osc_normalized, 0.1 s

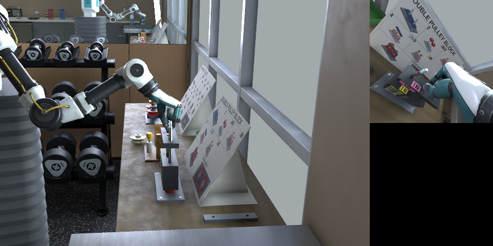R 538 -452 216, 0 -18 -98, 98 -20 4, 0, tips 18 42 124, 17 47 123, 7 45 63, -10 43 56, -22 42 51. Base. Camera 79 -1732 661, 35 89 -30, 93 -36 2

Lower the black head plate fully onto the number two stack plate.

[0.000, 0.000, 0.014, -0.001, 0.004, 0.022, 1.00, 0.000, 0.000, 0.000, 0.000, 0.000, 0.000, 0.000, 0.000, 0.000, 0.000, 0.000, 0.000, 0.000, 0.000, 0.000, 0.000, 0.000, 0.000]
